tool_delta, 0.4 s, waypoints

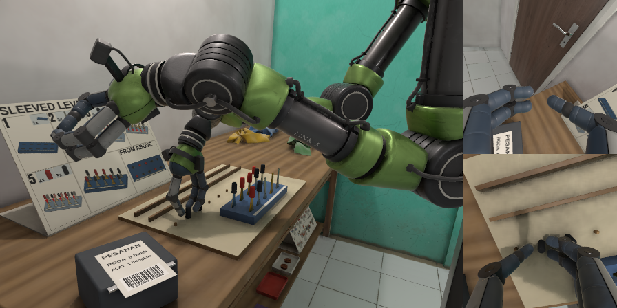R -93 327 693, 0 100 0, 59 0 81, 19, tips 0 -19 146, 12 18 146, -12 18 146. L -229 102 421, -84 51 -20, -39 -32 86, 20, tips 0 19 130, 12 -18 131, -12 -18 130. Base. Camera 364, 1 27 96, 100 -4 0

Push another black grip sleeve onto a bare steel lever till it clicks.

R500500500500500500490t500506500i500495501m500495501 L500500499500500500501t500500500i500500500m500500500 B500500500
